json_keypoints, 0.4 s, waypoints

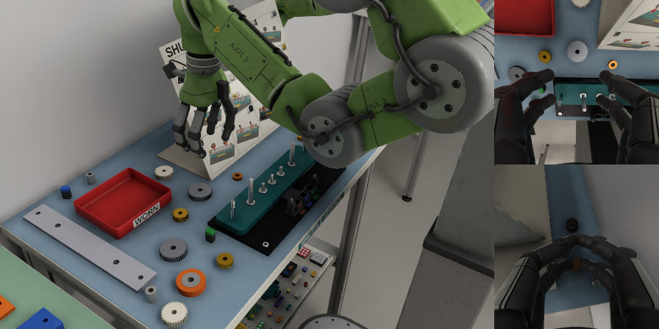R 594 -287 920, 11 71 -70, 99 -16 0, 0, tips 18 -4 146, 18 8 146, -18 12 146, -18 -12 146. L 363 144 1028, 0 0 -100, 0 -100 0, 55, tips 18 35 147, 18 -35 146, -18 -35 146, -18 35 146. Base. Camera -127 727 1530, 45 -67 -59, -82 -57 2
{"right": {"points": [580.1, -371.7, 1003.7, 583.9, -285.1, 920.1, 603.7, -288.2, 920.2], "thumb": [18.4, -4.2, 146.4], "index": [18.4, 7.6, 146.3], "middle": [-18.4, 11.7, 146.1], "ring": [-18.4, -12.4, 146.3]}, "left": {"points": [362.8, 144.1, 1148.3, 363.2, 107.2, 1028.2, 363.2, 181.7, 1028.5], "thumb": [18.4, 35.2, 146.7], "index": [18.4, -35.3, 146.4], "middle": [-18.4, -35.3, 146.4], "ring": [-18.4, 35.3, 146.4]}, "base": [0.0, 0.0, 0.000]}

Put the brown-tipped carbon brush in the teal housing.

{"right": {"points": [580.0, -372.4, 1009.6, 583.9, -285.9, 926.0, 603.6, -289.0, 926.1], "thumb": [18.4, -0.9, 144.9], "index": [18.4, 3.6, 144.5], "middle": [-18.4, 6.2, 144.4], "ring": [-18.4, -6.9, 144.4]}, "left": {"points": [362.5, 144.1, 1148.5, 362.8, 106.9, 1028.4, 362.9, 181.8, 1028.6], "thumb": [18.4, 35.5, 146.8], "index": [18.4, -35.7, 146.4], "middle": [-18.4, -35.7, 146.4], "ring": [-18.4, 35.7, 146.4]}, "base": [-0.1, 0.0, 0.000]}
